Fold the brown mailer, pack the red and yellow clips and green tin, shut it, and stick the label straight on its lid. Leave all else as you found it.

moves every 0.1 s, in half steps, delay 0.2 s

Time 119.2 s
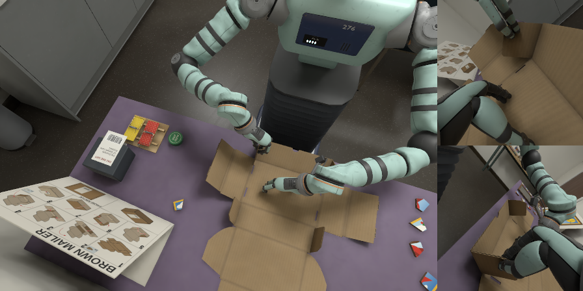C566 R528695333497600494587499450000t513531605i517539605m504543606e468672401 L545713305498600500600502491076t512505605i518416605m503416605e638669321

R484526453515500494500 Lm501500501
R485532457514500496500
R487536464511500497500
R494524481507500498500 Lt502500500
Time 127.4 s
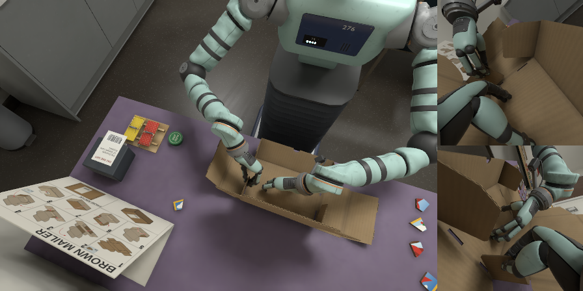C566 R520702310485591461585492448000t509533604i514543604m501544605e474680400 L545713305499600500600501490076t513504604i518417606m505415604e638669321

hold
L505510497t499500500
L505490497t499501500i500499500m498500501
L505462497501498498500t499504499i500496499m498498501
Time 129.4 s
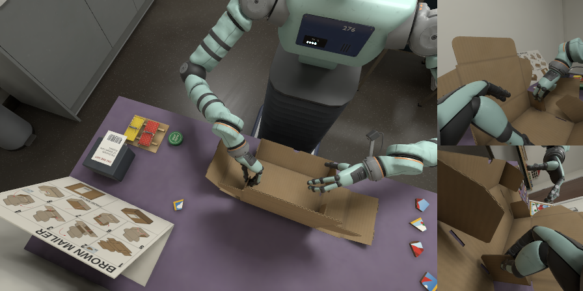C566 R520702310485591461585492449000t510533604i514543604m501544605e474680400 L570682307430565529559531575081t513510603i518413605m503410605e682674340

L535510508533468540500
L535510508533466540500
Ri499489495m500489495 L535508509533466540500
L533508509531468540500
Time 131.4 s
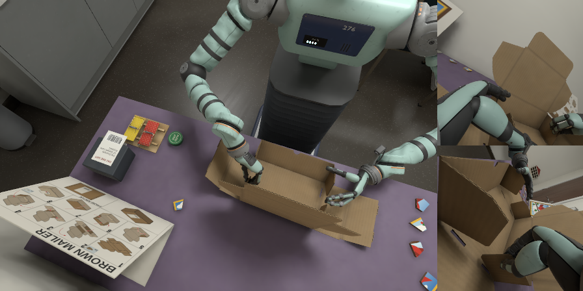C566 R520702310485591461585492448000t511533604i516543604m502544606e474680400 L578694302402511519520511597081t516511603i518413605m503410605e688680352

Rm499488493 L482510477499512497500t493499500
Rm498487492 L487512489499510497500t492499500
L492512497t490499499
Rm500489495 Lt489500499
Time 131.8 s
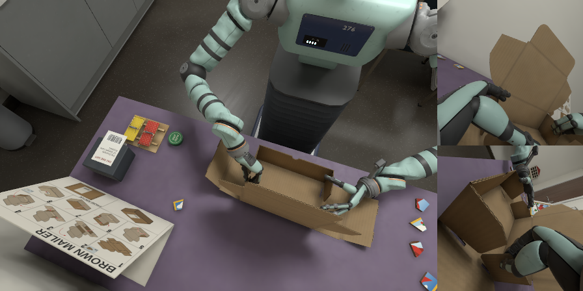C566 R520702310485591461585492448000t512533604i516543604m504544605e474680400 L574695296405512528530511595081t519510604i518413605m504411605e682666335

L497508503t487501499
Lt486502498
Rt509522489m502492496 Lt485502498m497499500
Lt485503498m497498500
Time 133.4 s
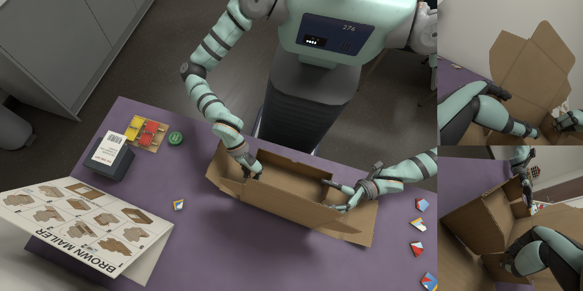C566 R520703310485591461585492448000t513533604i516543604m503544606e475680400 L574697296405512528530514594068t525496607i518417606m508413605e681667334

Rt501499500i500501500m504501500 L497514501496502501500
R498498499t500499500i499502500m501502500 L497514501496502501500
R500480500t500499500i499503500m501502500 L497514501497502503500
R500440500t501498500i499503500m501503500 L499514504
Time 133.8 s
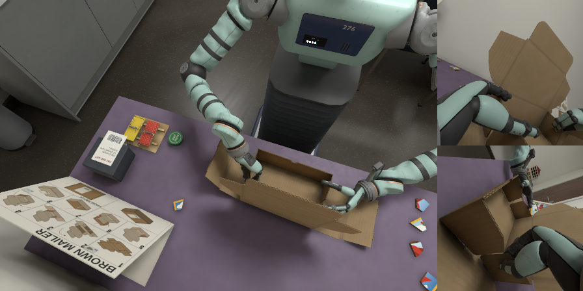C566 R519703310485591461585492448001t512531604i517544604m507545606e475680400 L574697296405512529531517594067t525495607i518417606m508414605e681666334

R495416503503498497500t501493500i500509501m501509500 L500514506500500500500
R482424511509494491500t500486500i501515502m500514501 L500514506
R466440520515492486500t500483500i501520501m500517500
R454454525521490482500t500481500i501521501m498517499e473462510
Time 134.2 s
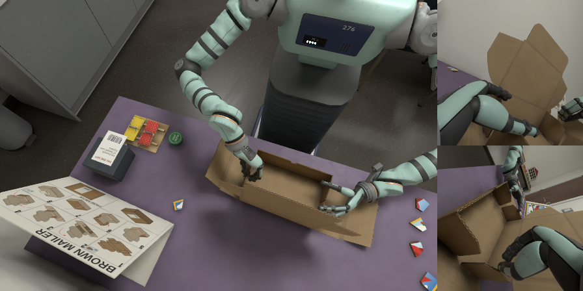C566 R518688311489593464586491450015t513525604i517551605m507553606e469671397 L574697296405512530531519593066t525494607i518417606m508413605e680666333

R448462529525488477500t500484500i500519500m498515499
R448464531525486477500m498511499
R446470530523486476500i500506500m498507500
R441482531517488474500
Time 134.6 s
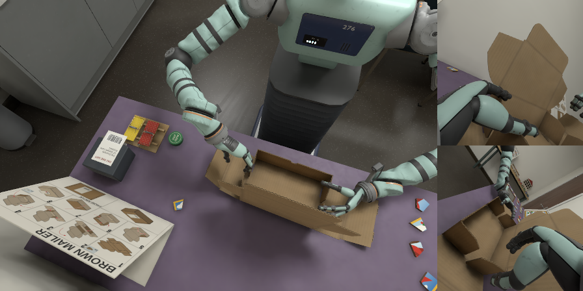C566 R507679318506598479588485456055t513505604i517574605m505572605e463663400 L574697296405512530531519593066t525494607i518417606m508413605e680666333

R434498533511492474500
R424522538501496473500
R419540541490498472500
R417546542488500473500
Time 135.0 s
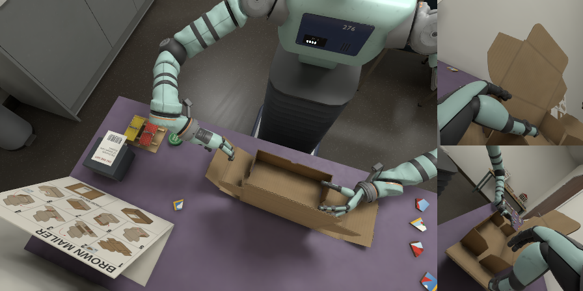C566 R496678325524596488587473460060t513503604i517576606m504576605e461661405 L574697296405512530531519593066t525494607i518417606m508413605e680666333

R430540534490500478500
R465522518496500488500
R492508504
hold
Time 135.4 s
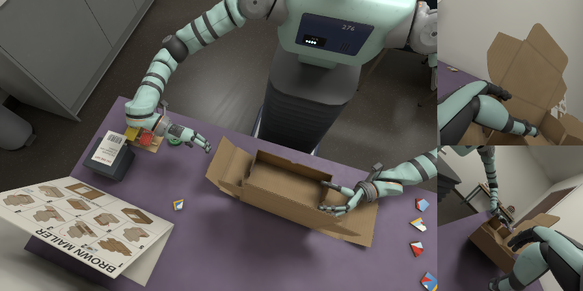C566 R480686333542589480580454463060t513503604i517576606m504576605e461667416 L574697296405512530531519593066t525494607i518417606m508413605e680666333

hold
hold
R507526498496500492500 L501514504503500499500
R512550496492500485500
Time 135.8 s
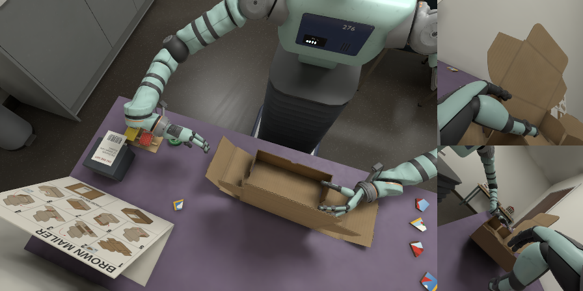C566 R480687333542589480580453463060t513503604i517576606m504576605e461668416 L574697296405512530531519593066t525494607i518417606m508413605e680666333

R517550493494500485500 L499516504504500499500
R522536490495500490500
R529514489497500495500 L501516504504500499500
R537492485
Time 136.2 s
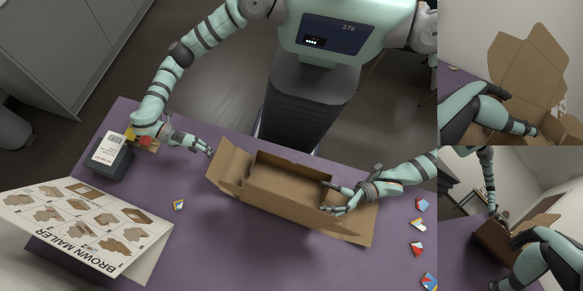C566 R484697331551583476575444466060t513503604i517576606m504576605e466676415 L573697296405512530532518593066t525494607i518417606m509413605e680666333

R544476481
R547470480
R549470480501500503500
R549472478m499500500
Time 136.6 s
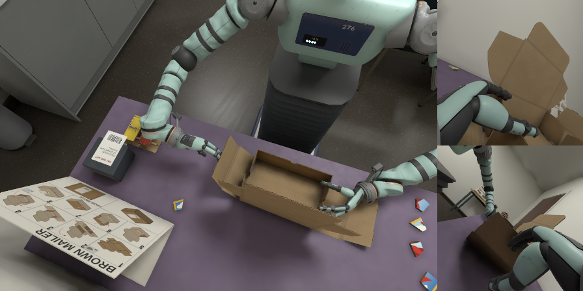C566 R491694328551582476575443466060t513503604i517576606m504576605e467677414 L574697296405512530532517593066t525494607i518417606m509413605e680666333

R552474477
R554480478501500503500
R554486478
R554492478
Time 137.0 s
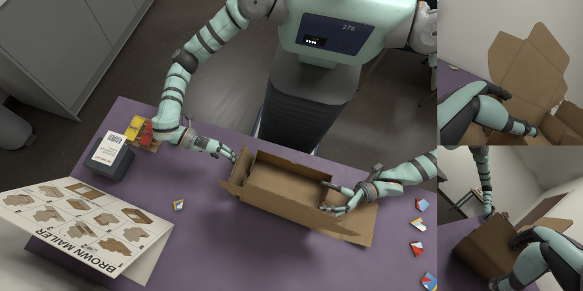C566 R504688323550584477576445465059t513503604i517575606m503575605e468677409 L574697296405512530532517593066t525494607i518417606m509413605e680666333

R554498476499500502500
R554506476501500503500
R551512479501500503500m501500500
R549520480501500503500i500501499
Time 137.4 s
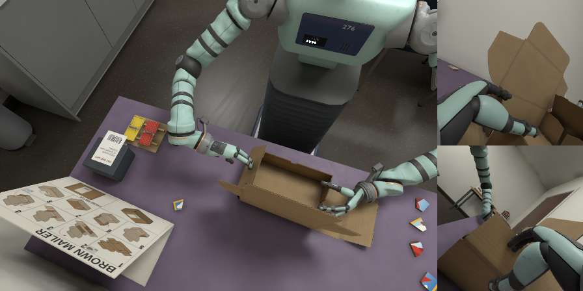C566 R514688318549584478577446465059t513503604i518575606m503575605e471678405 L574697296405512530532517593066t525494607i518417606m509413605e680666333

R539534484503500505500
R527542488502500507500m500501500
R515528494
R505510497
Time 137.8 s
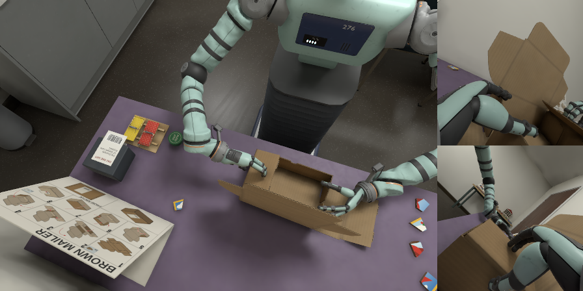C566 R524695314546586479579450464060t513503604i518576605m504575605e476682400 L574697296405512530532517593066t525494607i518417606m509413605e680666333

Ri500500501
hold
Ri500495500
R500506500504500506500i500489500
R501510498506500513500t500502500i500501500
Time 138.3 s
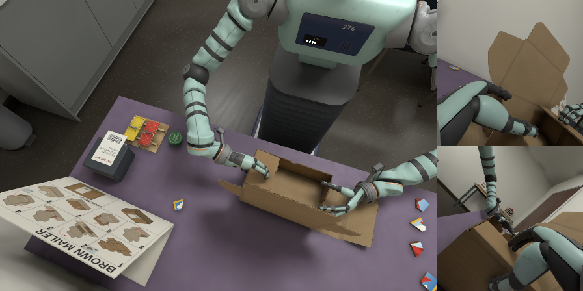C566 R525696314545587479579450464061t513503604i518576605m504576605e477682400 L574697296405512530532517593066t525494607i518417606m509413605e680666333

R501510498508500515500t500508500i500498500m500497500
R498510499508500515500t500509500
R498512499508500515500t500508500i500496500m500496500
R499512497506500515500t500506500i500495500m500495500
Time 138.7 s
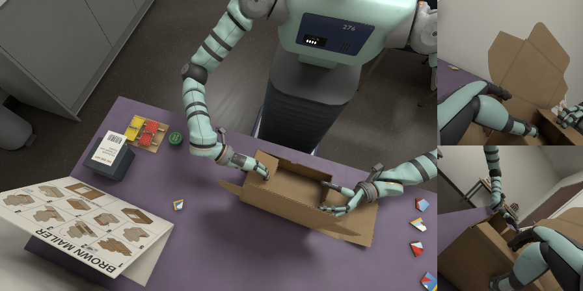C566 R524699314536592484584460462054t513508604i518573605m504575605e476680398 L574697296405512530532517593066t525494607i518417606m509413605e680666333

R501512498506500515500t500505500i500494500m500494500
R501512498508500515500t500505500i500494500
R499512497506500515500t500505500i500495500m500496500
R496510499506502515500t500506500i500496500m500496500
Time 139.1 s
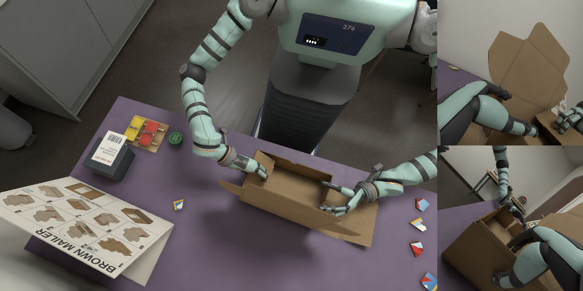C566 R524702314527596488587470460046t513511604i518570605m504570605e475678396 L574697296405512530532517593066t525494607i518417606m509413605e680666333

R497510501506502513500t500506500i500496500
R497510501505500510500i500495500m500496500
R497510501505500510500t500505499i500495499m500496499
R496510501504500512500t501505499i500495499m500495499
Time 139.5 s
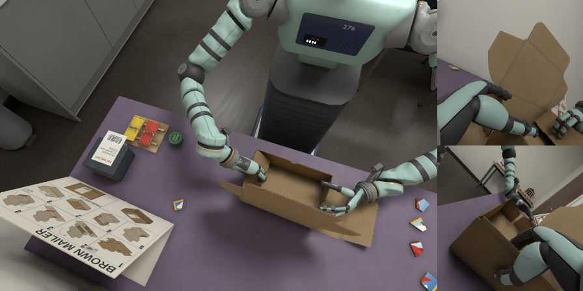C566 R523704315516598492589482459036t513517605i518565605m504566605e474675394 L574697296405512530532517593066t525494607i518417606m509413605e680666333

R498506499504500508500t501506499i500495500
Rt500506499m500497500
Rt500506499i500496500m500497500
Rt500508499i500495499m500496500
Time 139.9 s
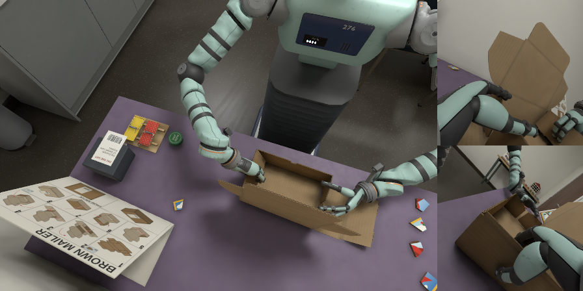C566 R522706315511599495590488458028t513521604i518561605m504562604e474674393 L574697295405512530532517593066t525494607i518417606m509413605e680666333

Rt500509499i499494499m500496500
Rt501510498i499493499m500495500
R500502500503500505500t501512497i499492499m500495499
R497506501503500509500t501514496i500491498m500494498
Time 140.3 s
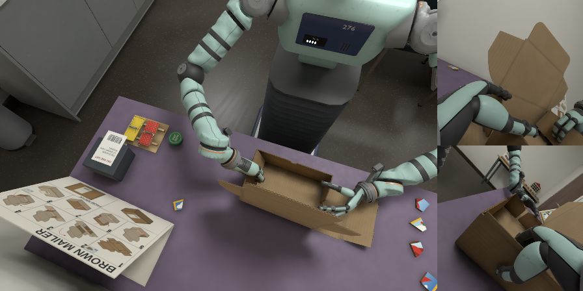C566 R522706315511599495590488458025t513522604i518559605m504560605e474674393 L574697296405512530532517593066t525494607i518417606m509413605e680666333

R495508503505498510500t501514496i500490498m500494498
R495510503505500510500t501514496i500490497m500493498
R497510501505500510500i500489497
R497512501505500510500t501513496i500489497m500493498
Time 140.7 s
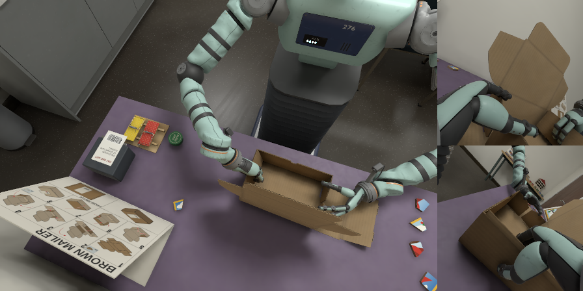C566 R521707315504600498591496458018t513527603i518557605m504558604e474672391 L574697295405512530532517593066t525494607i518417606m509413605e680666333

R497512501506500508500
R497512501504500508500t502514495i499490497
R500510500503500505500t502515495i499489497m500495499
hold
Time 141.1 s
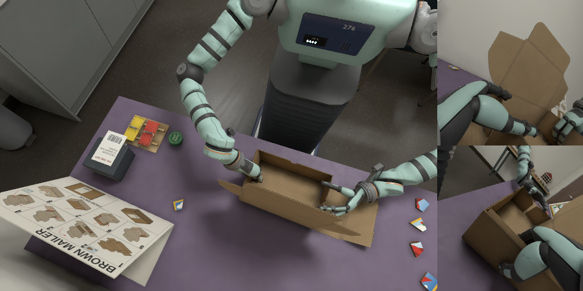C566 R520708315498600501591502458012t513529602i518553604m503555604e474671390 L574697296405512530532517593066t525494607i518417606m509413605e680666333

Rt502516494i500489497m500495499
Rt502518493i500489496m500495499
Rt502520493i500488496m500494499
R500508500t503520492i500487496
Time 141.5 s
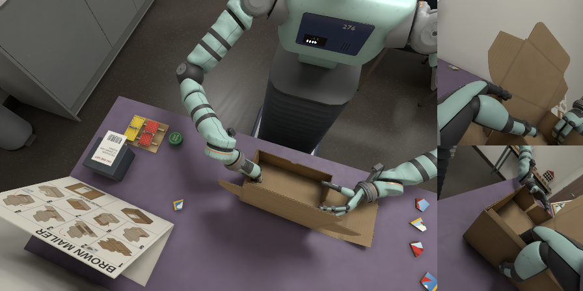C566 R520708316497600501591504458009t513530602i517551604m503552603e474670389 L574697296405512530532517593066t525494607i518417606m509413605e680666333

R499514502499500496500t503521491i499487495m501493498
R499524502497500491500t502518493i499489496m501495498
R500530500496500488500t502514495i499492497m500497499
R500530500494500487500t502512496i500496499m500499500
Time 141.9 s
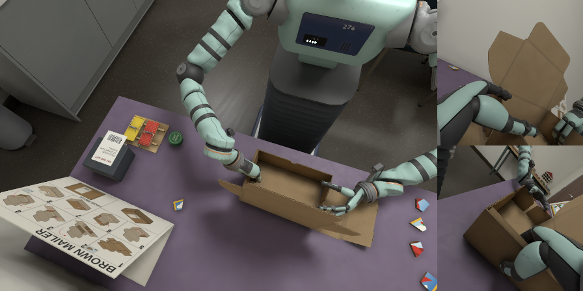C566 R520709316500600500591500458005t513531602i517548603m504550603e474672391 L574697296405512530532517593066t525494607i518417606m509413605e680666333

R503526499494500487500t502510496i500497499m500500501
R504524499496500488500t501509497
R502524501
Ri500498500
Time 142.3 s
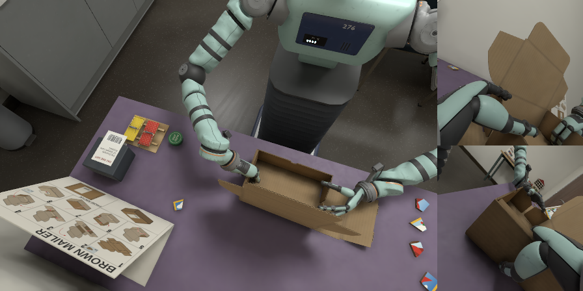C566 R520712315508600495590491458007t513529603i517548603m504550604e475675393 L574697296405512530532517593066t525494607i518417606m509413605e680666333

Rt502511497
Ri500499500
Rt502512496i500498499
R500524500t502516494i500495498m500499499
R500528500499498496500t502517494
R500530500
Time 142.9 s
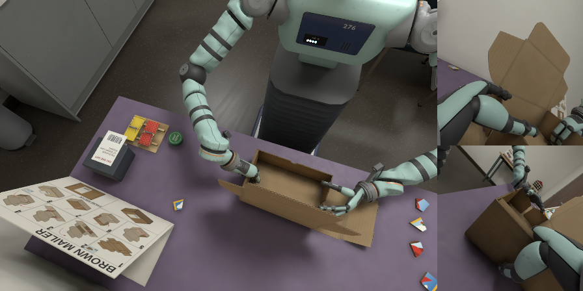C566 R521712315509599495590490458008t512528603i517548603m504550604e475676394 L574697296405512530532517593066t525494607i518417606m509413605e680666333

R500532500
R500534500
hold
hold
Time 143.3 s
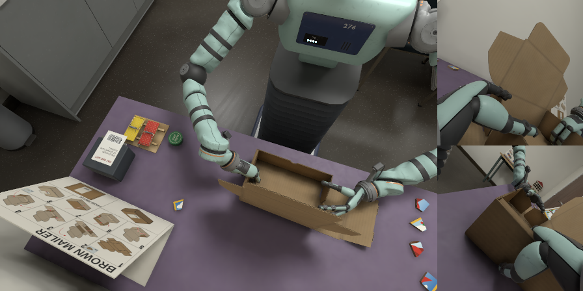C566 R521712315509599495590490459007t512528603i517545602m504549603e475676393 L574697296405512530532517593066t525494607i518417606m509412605e680666333

hold
hold
R500532500
R500534500
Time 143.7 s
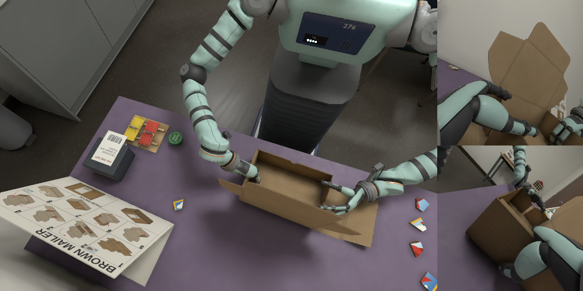C566 R521713315509599495590490458007t512528603i517545602m504549603e475676393 L574697296405512530532517593066t525494607i518417606m508412605e680666333

hold
hold
R500528500504500506500t504526488i500492496m500496498 L497502501t489507499m498502500
R500522500508500515500t505531484i500488494m500494497 L497488501t489511498i500497499m498500500
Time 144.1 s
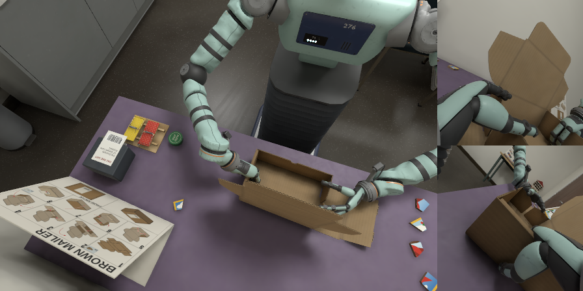C566 R521713315509599495590490458007t512528603i517545602m504549603e475676393 L574697296405512530532517593066t525494607i518417606m508412605e680666333

R503516499509500518500t505532483i499485493m500493497 L497478501t491515497i500495499m498498500
R503510499511500518500 L503472499500498500500t494514496i500494498m497497500
Rt504530484i496486493 L515470492501490490500t497510497i500496499
R501508503 L525472489504484480500t499505498
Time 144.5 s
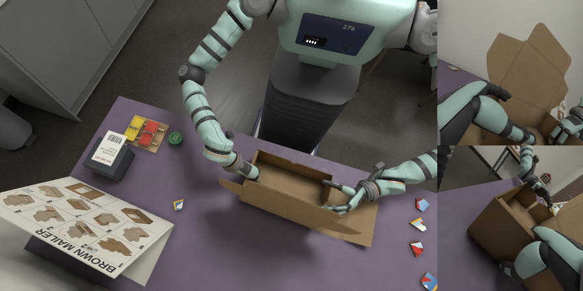C566 R520713315496600501591504458003t513531603i521546603m504547602e475672389 L574694296405512530531516594079t515504605i518413605m506412605e682664334

L528472492504482476500t500502500
Rt503532483i493488494 L535474490505480472500e504616596
L547476484506478470500e490590575
L548478476504472468500e487546538
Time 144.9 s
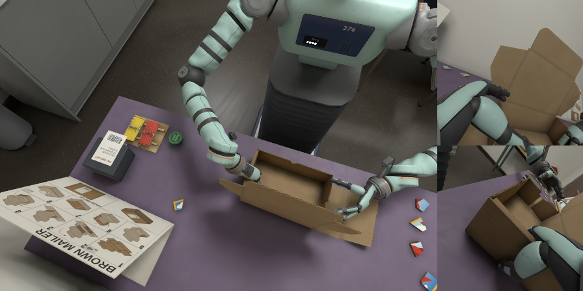C566 R520713315494600503590507458003t514530603i524545602m504547602e475672389 L578689293405524521524510597081t513511603i518411604m504411605e688671343

Rt504530483i496485492 L544476475506468462500e491512508
R501508503 L544476475502472461500e499484483
L535484476487500468500e521454473
L523492480475530475500e533432469
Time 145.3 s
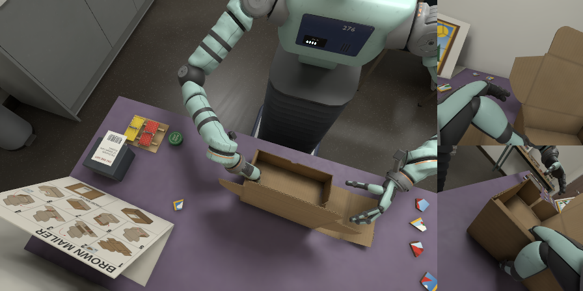C566 R520713315494600503590507458003t513531603i519547603m504548603e475672389 L589685288412548504505501600081t513511603i518411604m504411605e686682353

R502508501501500503500 L518500485471544480500e533426471
L515504488472546482500e522432472
L513504487470546482500e509448473
L513504487470546482500e494476479
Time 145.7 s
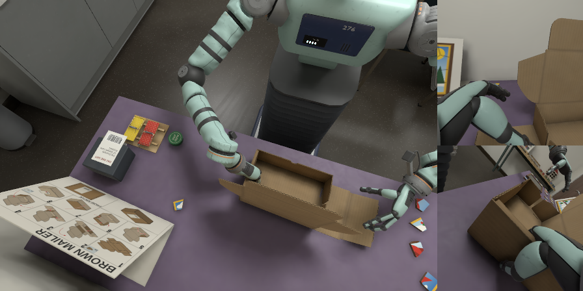C566 R520713316493600503590507458003t512531603i516547603m504548603e475672389 L596684284425565507522514597081t513511603i518411604m504411605e693670347

L512504489470546482500e483502482
L509504491470548482500
L509506491470548482500
L509506492471546480500
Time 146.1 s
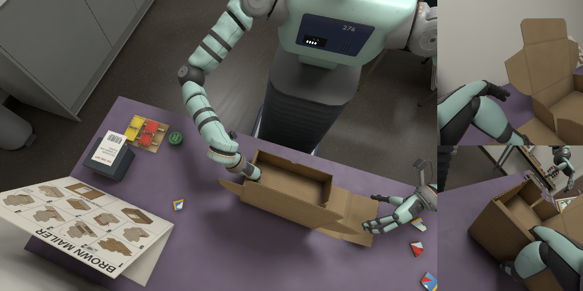C566 R520713316493600503590508458003t512531603i516547603m504548603e475671389 L599685282439578515556529578081t513511603i518411604m504411605e692663343

L511506493471546480500
L511504493470546482500
L511504493470546482500
L511506493471546480500
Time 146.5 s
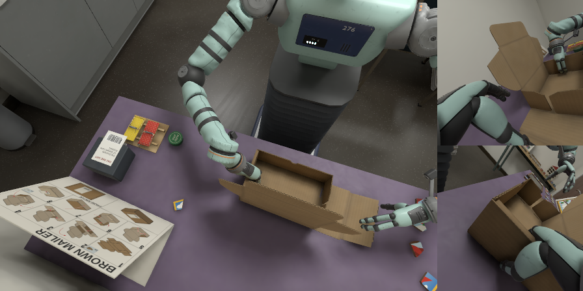C566 R520713315493600503590508458003t512531603i516547603m504548603e475672389 L602687280457589515583533544081t513511603i518411604m504411605e686665338

L511506493471546480500
L510506495475542481500
L505502497485524489500
hold
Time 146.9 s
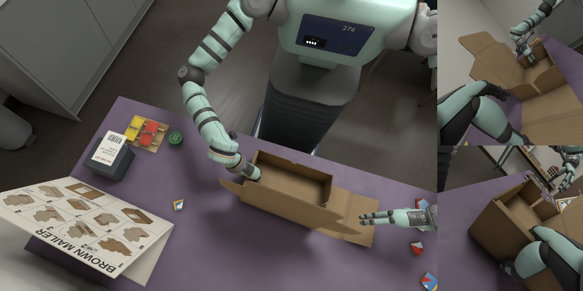C566 R520713315493600503590508458003t512531603i516547603m504548603e475672389 L606689277476597504597524499081t513511603i518411604m504411605e679662331

hold
L502518501501500503500t499492501i500503501m500504500
L504538499503500505500t499490501i500509501m500509500
Rt504530484m500493497 L505542497500498506500i500511501m500512500
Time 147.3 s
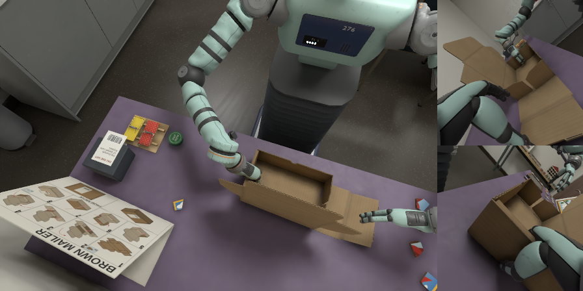C566 R520713315493600503590508458003t512531603i516547603m504548603e475672389 L606690277479598502597521492081t513511603i518411604m504411605e679662330

L504542499500498506500t500494500m500506500
L504542499500500506500t500495500i500504500m500505500
L503542499500500506500t500495500m500501500
L505542497500500506500t500487501i500507501m500505500
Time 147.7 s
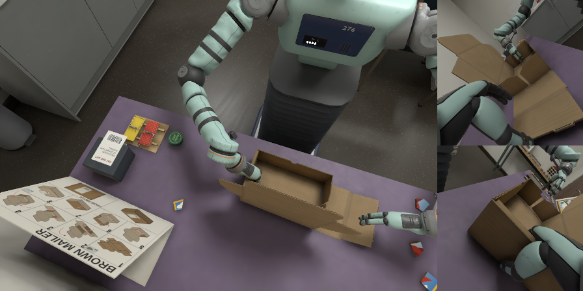C566 R520713316493600503590508458003t511531603i516547603m503548603e475672389 L607700277474597502596526492066t513500604i518422605m504421605e678669333

L502540501502500507500t500497500i500501500m500501500
L482520509502500513500t500502500i500501500m500502500
L463498517501500517500
L458474520499500515500t500504500
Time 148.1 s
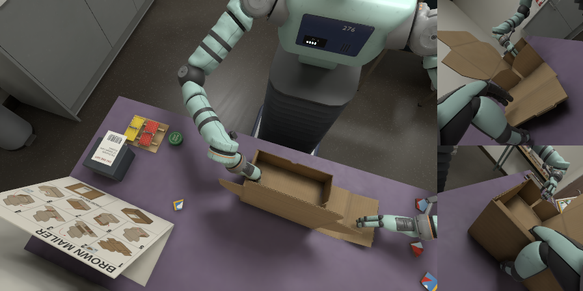C566 R520713316493600503590508458003t511531603i516546603m503548603e475672389 L607709277468595504594532493055t513492605i518426606m504424605e675675335

L460454518501500511500
L463446517t501499500
L463444517501504503500
L458448520499506502500t501498500
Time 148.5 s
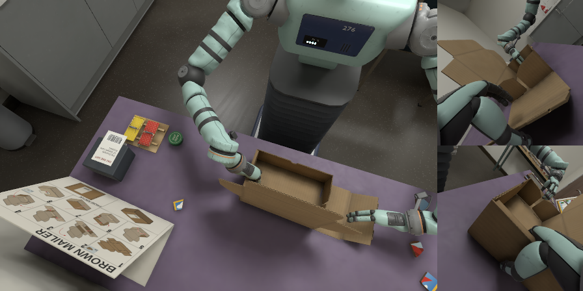C566 R520713316493600503590508458003t511531603i516546603m503548603e475672389 L598702280459591504591541493061t512499604i518425606m504425605e675676336

L455454521500508500500
L451458522500510500500
L448462525502510501500t502496501
L445468526502506501500
